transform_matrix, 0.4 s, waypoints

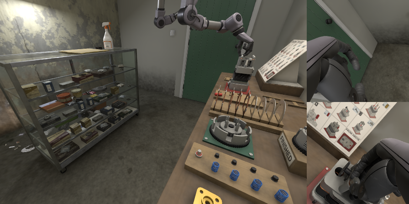R 403 -321 1034, 0 1 -100, 72 -69 -1, 6, tips 14 35 124, 21 58 125, 5 55 124, -12 42 56, -28 39 51. L 430 315 1196, 0 0 -100, -100 0 0, 13, tips 15 -27 109, 23 -66 110, 5 -43 74, -11 -40 66, -27 -37 59. Base. Camera -475 -995 1143, 29 84 -46, 94 -33 1
right matrix: 0.693 0.721 0.001 0.403 0.721 -0.693 0.008 -0.321 0.006 -0.005 -1.000 1.034; gripper: 0.006; thumb: 0.014 0.035 0.124; index: 0.021 0.058 0.125; middle: 0.005 0.055 0.124; ring: -0.012 0.042 0.056; little: -0.028 0.039 0.051
left matrix: 0.003 -1.000 -0.003 0.430 -1.000 -0.003 -0.001 0.315 0.001 0.003 -1.000 1.196; gripper: 0.013; thumb: 0.015 -0.027 0.109; index: 0.023 -0.066 0.110; middle: 0.005 -0.043 0.074; ring: -0.011 -0.040 0.066; little: -0.027 -0.037 0.059
base: 0.000 0.000 0.000

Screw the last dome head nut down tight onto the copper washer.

right matrix: 0.866 0.500 -0.001 0.404 0.500 -0.866 -0.003 -0.321 -0.002 0.003 -1.000 1.036; gripper: 0.000; thumb: 0.017 0.054 0.117; index: 0.020 0.048 0.121; middle: 0.005 0.048 0.121; ring: -0.011 0.041 0.057; little: -0.027 0.039 0.052
left matrix: 0.003 -1.000 -0.003 0.431 -1.000 -0.003 -0.002 0.316 0.002 0.003 -1.000 1.196; thumb: 0.015 -0.027 0.108; ring: -0.012 -0.040 0.065; little: -0.027 -0.038 0.059
